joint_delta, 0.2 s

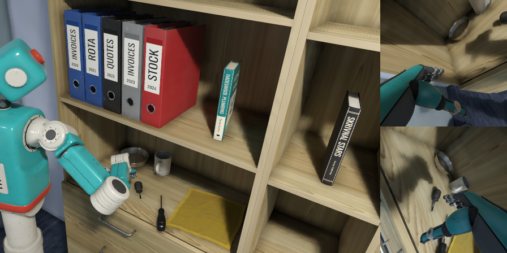R joints -36 52 17 125 37 -53 23, 245 -275 125, 0 0 -100, 100 0 0, 63, tips 10 -8 81, 14 69 82, 3 70 83, -8 70 80, -19 69 68. L joints 18 0 -55 126 -18 -113 45, 253 -28 187, 0 0 -100, -100 0 0, 63, tips 10 8 81, 14 -69 82, 3 -70 83, -8 -70 80, -19 -69 68. Torso joints 559. Camera -661 -599 849, 89 10 -44, 16 -98 11

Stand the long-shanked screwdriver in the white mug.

R498498510509503492499500 L505496498508497489497500 T476
